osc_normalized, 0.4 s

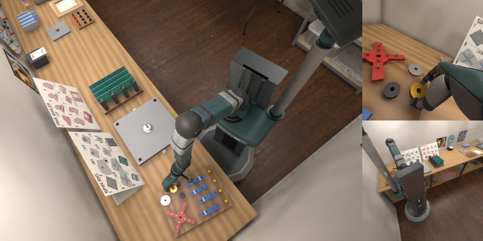R 539 -24 833, 10 24 -97, 90 -43 -1, 25, tips 15 16 124, 16 68 125, 6 44 67. Base. Camera 568 196 2100, -27 -33 -90, -65 75 -8

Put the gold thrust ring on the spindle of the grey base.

[0.002, 0.000, 0.139, 0.000, 0.000, 0.000, 0.79, -0.003, -0.049, 0.012, -0.011, 0.043, 0.019, 0.000, 0.007, -0.021, 0.000, 0.000, 0.000]
